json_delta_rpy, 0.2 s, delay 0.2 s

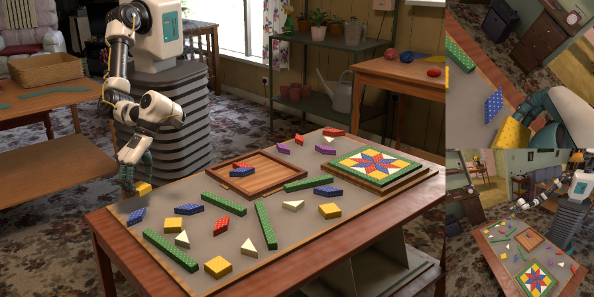R 443 -573 81, 0 0 -100, -3 -100 0, 40, tips 15 19 124, 24 74 126, 6 74 125, -10 40 61, -21 40 55. Base. Camera 1291 -1285 656, -56 72 -41, 80 59 -5

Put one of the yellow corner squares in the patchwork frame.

{"arm": {"position": {"x": 13.0, "y": 44.0, "z": 2.7}, "rotation": {"roll": -0.1, "pitch": 0.0, "yaw": 11.2}, "grip": 0.26, "little": {"little_x": -0.3, "little_y": 1.0, "little_z": -1.3}}}
